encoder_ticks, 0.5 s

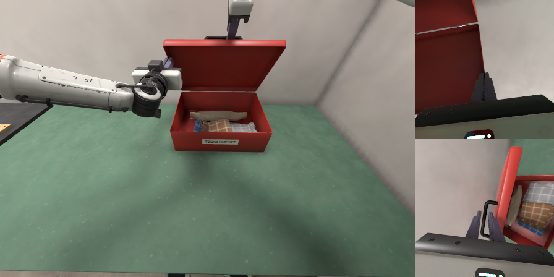R joints 118 8 -94 53 80 -76 -42, 712 -73 1186, 70 -1 -71, -71 2 -70, 21. L joints 112 30 -124 103 2 -66 118, 705 137 1101, 100 -2 0, 2 100 0, 3. Torso joints 311. Base. Head 0 46. Camera 150 0 1281, 70 0 -72, 0 -100 0
3392,2142,973,2655,2961,1187,1570,21,3320,2386,633,3221,2075,1300,3394,3,311,0,0,2048,2049,2569

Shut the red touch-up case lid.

3378,2133,972,2634,2954,1201,1561,21,3321,2389,633,3218,2075,1309,3395,4,311,0,0,2048,2049,2569
